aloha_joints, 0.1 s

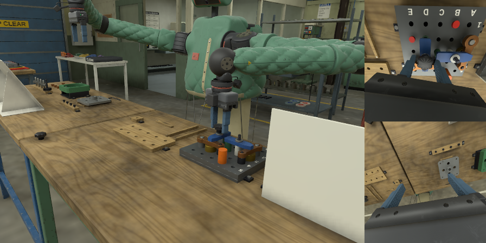R joints 107 48 -85 104 -75 103 -122, 737 -229 362, 0 0 -100, 0 -100 0, 110. L joints 68 87 -70 119 88 -89 -157, 586 545 99, 0 0 -100, 16 99 0, 47. Torso joints 665. Base. Camera 1212 1095 382, -61 -73 -31, -77 64 1
[1.193, 1.512, -1.224, 2.081, 1.537, -1.550, -2.741, 0.43, 1.862, 0.843, -1.492, 1.816, -1.310, 1.805, -2.130, 1.00, 0.665, 0.000, 0.000, 0.000]

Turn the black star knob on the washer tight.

[1.179, 1.512, -1.208, 2.086, 1.530, -1.554, -2.292, 0.43, 1.863, 0.844, -1.492, 1.818, -1.309, 1.805, -2.129, 1.00, 0.665, 0.000, 0.000, 0.000]
